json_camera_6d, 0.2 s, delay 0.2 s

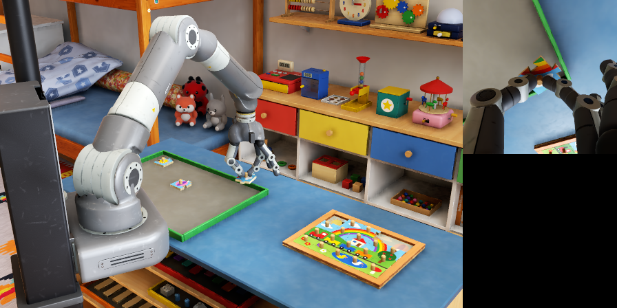R 47 54 1810, 1 92 39, 95 -13 27, 6, tips 0 -16 175, 30 96 176, 0 13 178, -30 95 177. Base. Camera 845, -2 -92 -39
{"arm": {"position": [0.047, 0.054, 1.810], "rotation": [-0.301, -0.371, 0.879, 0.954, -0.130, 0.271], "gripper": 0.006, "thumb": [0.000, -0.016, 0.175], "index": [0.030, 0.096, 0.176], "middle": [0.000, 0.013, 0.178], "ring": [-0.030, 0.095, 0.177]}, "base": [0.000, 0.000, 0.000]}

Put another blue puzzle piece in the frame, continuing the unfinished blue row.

{"arm": {"position": [0.149, 0.084, 1.735], "rotation": [-0.606, -0.300, 0.737, 0.795, -0.244, 0.555], "gripper": 0.000, "thumb": [0.000, -0.007, 0.171], "index": [0.030, 0.096, 0.176], "middle": [0.000, -0.003, 0.171], "ring": [-0.030, 0.095, 0.176]}, "base": [0.000, 0.000, 0.000]}
